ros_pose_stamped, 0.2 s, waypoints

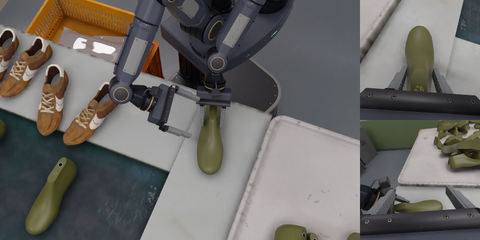R 283 -462 246, 74 51 -44, 56 -83 -3, 110. L 283 -371 69, 39 -47 -79, -77 -64 0, 54. Camera 759 -879 1534, -34 27 -90, 68 73 -4
right_pose: {position: {x: 0.2832, y: -0.4620, z: 0.2461}, orientation: {x: -0.814, y: -0.239, z: -0.503, w: 0.169}}
right_gripper: {position: 0.1100}
left_pose: {position: {x: 0.2829, y: -0.3712, z: 0.0691}, orientation: {x: 0.858, y: -0.400, z: 0.292, w: 0.137}}
left_gripper: {position: 0.0541}

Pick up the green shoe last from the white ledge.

right_pose: {position: {x: 0.2832, y: -0.4617, z: 0.2452}, orientation: {x: -0.814, y: -0.242, z: -0.500, w: 0.168}}
left_pose: {position: {x: 0.2832, y: -0.3713, z: 0.0723}, orientation: {x: 0.857, y: -0.401, z: 0.292, w: 0.137}}
left_gripper: {position: 0.0442}
